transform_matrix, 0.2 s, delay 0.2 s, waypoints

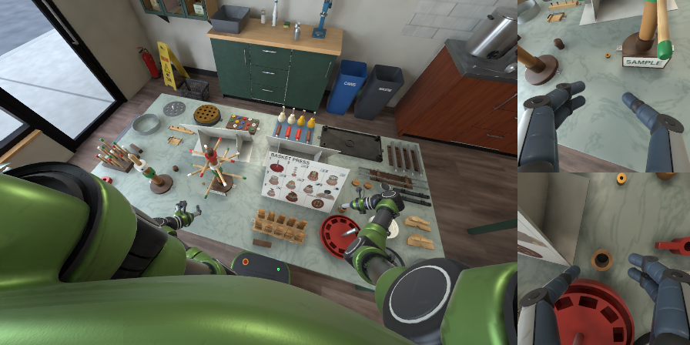R 508 -411 90, 25 6 -97, 26 -97 0, 68, tips 0 -43 146, 12 43 146, -12 42 147. L 326 427 131, 71 23 -66, 7 -96 -26, 52, tips 0 35 145, 12 -34 147, -12 -34 146. Base. Camera 98 12 1009, 49 10 -86, 20 -98 0
right matrix: 0.933 0.257 0.251 0.508 0.249 -0.966 0.063 -0.411 0.259 0.003 -0.966 0.090; gripper: 0.068; thumb: 0.000 -0.043 0.146; index: 0.012 0.043 0.146; middle: -0.012 0.042 0.147
left matrix: 0.696 0.065 0.715 0.326 -0.145 -0.962 0.230 0.427 0.703 -0.263 -0.661 0.131; gripper: 0.052; thumb: 0.000 0.035 0.145; index: 0.012 -0.034 0.147; middle: -0.012 -0.034 0.146
base: 0.000 0.000 0.000

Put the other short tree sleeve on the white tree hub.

right matrix: 0.933 0.257 0.250 0.514 0.249 -0.966 0.063 -0.406 0.258 0.003 -0.966 0.044; gripper: 0.051; thumb: 0.000 -0.030 0.144; index: 0.012 0.032 0.145; middle: -0.012 0.032 0.146
left matrix: 0.696 0.066 0.715 0.326 -0.145 -0.963 0.229 0.427 0.703 -0.263 -0.661 0.131; thumb: 0.000 0.034 0.145
base: 0.000 -0.001 0.000
